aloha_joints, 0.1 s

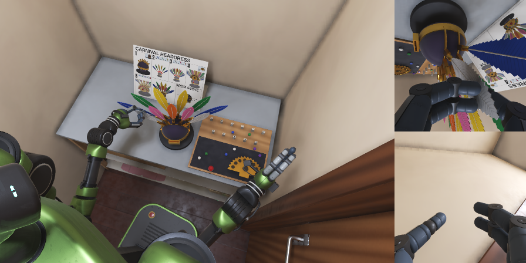R joints 20 -20 141 1 -26 -1, 484 -369 1351, 66 -24 71, -67 24 71, 38, tips 0 -28 145, 12 27 147, -12 27 147. L joints 16 -22 127 19 -34 -147, 505 233 1044, 66 -45 -60, 70 66 27, 0, tips 0 24 147, 12 14 123, -12 14 123. Torso joints 723. Base. Camera 147 -226 2022, 38 19 -91, 45 -89 0
[0.279, -0.376, 2.223, 0.331, -0.599, -2.571, 0.00, 0.000, 0.024, 0.147, 0.012, 0.014, 0.123, -0.012, 0.014, 0.123, 0.355, -0.345, 2.456, 0.016, -0.453, -0.012, 0.30, 0.000, -0.028, 0.145, 0.012, 0.027, 0.147, -0.012, 0.027, 0.147, 0.723, 0.000, 0.000, 0.000]

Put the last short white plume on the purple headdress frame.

[0.278, -0.372, 2.219, 0.329, -0.602, -2.570, 0.00, 0.000, 0.021, 0.146, 0.012, 0.016, 0.123, -0.012, 0.015, 0.122, 0.355, -0.321, 2.439, 0.038, -0.506, -0.072, 0.34, 0.000, -0.030, 0.145, 0.012, 0.030, 0.147, -0.012, 0.030, 0.147, 0.723, 0.000, 0.000, 0.000]
